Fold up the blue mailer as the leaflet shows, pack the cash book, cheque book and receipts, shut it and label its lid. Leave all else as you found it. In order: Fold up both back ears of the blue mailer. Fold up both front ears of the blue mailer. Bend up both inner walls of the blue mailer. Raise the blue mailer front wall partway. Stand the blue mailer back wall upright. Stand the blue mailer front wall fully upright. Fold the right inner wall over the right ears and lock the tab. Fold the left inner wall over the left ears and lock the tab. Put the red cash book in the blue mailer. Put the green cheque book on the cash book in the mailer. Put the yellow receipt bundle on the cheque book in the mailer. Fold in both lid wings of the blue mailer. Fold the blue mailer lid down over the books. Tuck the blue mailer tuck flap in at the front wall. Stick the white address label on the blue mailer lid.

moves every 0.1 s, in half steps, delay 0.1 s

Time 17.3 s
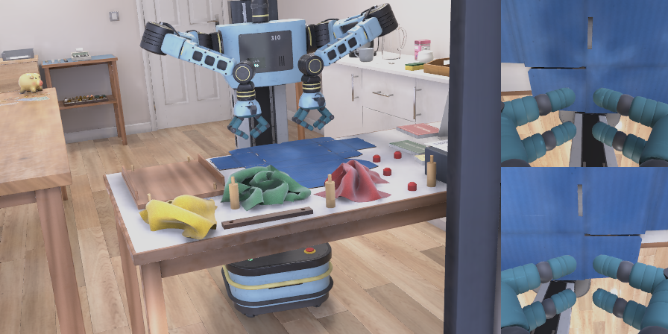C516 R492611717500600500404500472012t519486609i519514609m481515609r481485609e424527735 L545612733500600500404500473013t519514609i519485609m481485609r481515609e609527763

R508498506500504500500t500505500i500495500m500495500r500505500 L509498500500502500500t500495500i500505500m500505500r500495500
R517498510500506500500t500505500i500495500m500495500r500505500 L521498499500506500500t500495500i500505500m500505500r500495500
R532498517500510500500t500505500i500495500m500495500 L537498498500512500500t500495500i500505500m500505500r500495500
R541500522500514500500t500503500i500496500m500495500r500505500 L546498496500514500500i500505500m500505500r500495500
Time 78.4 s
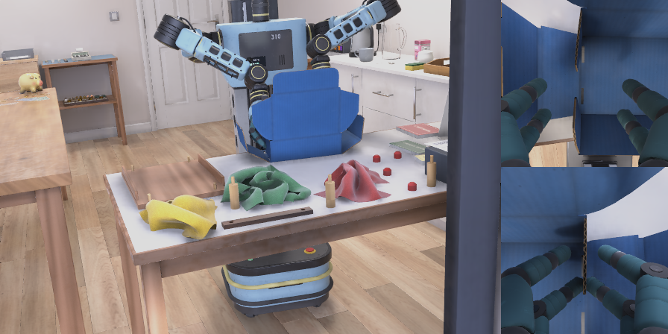C516 R506608688510585448402500482026t519479631i519521631m481507628r481493628e436522731 L556595713506593464402499482075t518546631i519455631m481455631r481545631e613516771

L507546503
hold
hold
L499502502
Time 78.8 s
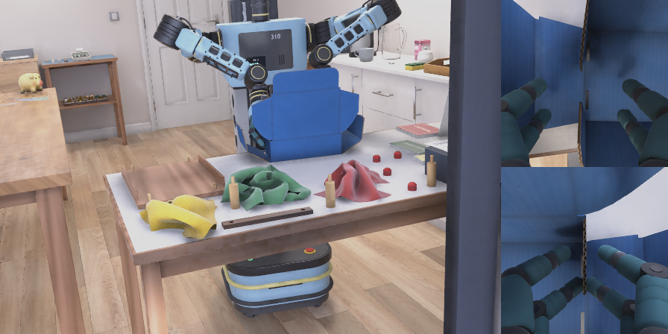C516 R506608688510585448402500482026t519479631i519521631m481507628r481493628e436522731 L558602714507593463402500482075t518546631i519455631m481455631r481545631e613518770

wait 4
L498500499
hold
hold
hold
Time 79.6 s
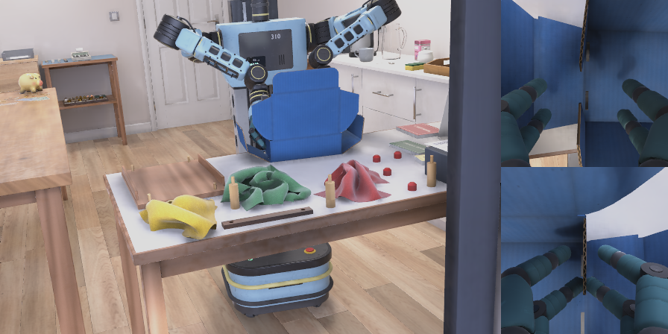C516 R506608688510585448402500482026t519479631i519521631m481507628r481493628e436522731 L557602713507593463402500482075t518546631i519455631m481455631r481545631e613518770

Lt500491500i500508500m500508500r500492500
Lt500484500i500514500m500515500r500486500
Li500515500m500516500r500485500
Li500516499m500516499r500484499
Li500515498m500515498r500485498
